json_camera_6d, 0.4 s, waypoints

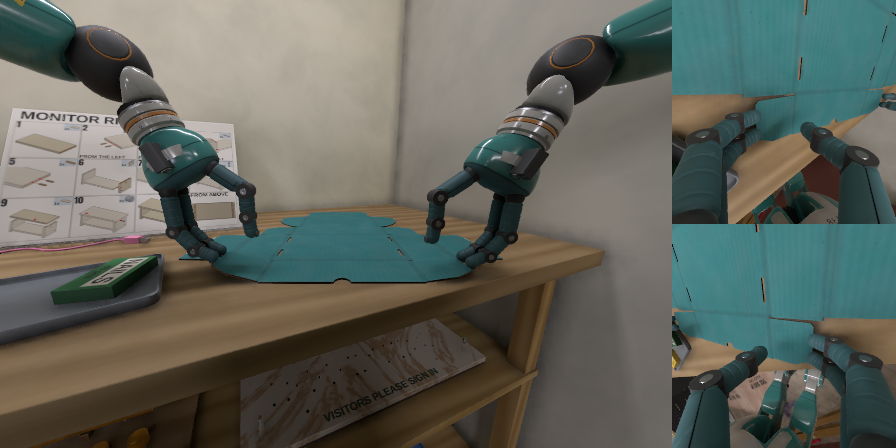R 158 25 308, -48 86 19, 88 47 12, 44, tips 0 -27 146, 12 34 148, -12 34 149. L -142 17 307, 49 85 21, 87 -48 -11, 43, tips 0 27 146, 12 -33 148, -12 -33 148. Base. Head -3 13. Camera 136, 0 -97 -23
{"right": {"position": [0.158, 0.025, 0.308], "rotation": [-0.012, -0.225, 0.974, 0.877, 0.466, 0.119], "gripper": 0.044, "thumb": [0.000, -0.027, 0.146], "index": [0.012, 0.034, 0.148], "middle": [-0.012, 0.034, 0.149]}, "left": {"position": [-0.142, 0.017, 0.307], "rotation": [-0.005, -0.240, 0.971, 0.872, -0.475, -0.113], "gripper": 0.043, "thumb": [0.000, 0.027, 0.146], "index": [0.012, -0.033, 0.148], "middle": [-0.012, -0.033, 0.148]}, "base": [0.000, 0.000, 0.000], "head": [-0.047, 0.229]}

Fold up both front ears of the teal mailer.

{"right": {"position": [0.135, -0.006, 0.300], "rotation": [-0.012, -0.227, 0.974, 0.871, 0.476, 0.121], "gripper": 0.034, "thumb": [0.000, -0.027, 0.146], "index": [0.012, 0.023, 0.146], "middle": [-0.012, 0.023, 0.147]}, "left": {"position": [-0.119, -0.010, 0.300], "rotation": [0.002, -0.240, 0.971, 0.868, -0.482, -0.121], "gripper": 0.033, "thumb": [0.000, 0.027, 0.145], "index": [0.012, -0.022, 0.146], "middle": [-0.012, -0.023, 0.146]}, "base": [0.000, 0.000, 0.000], "head": [-0.047, 0.228]}
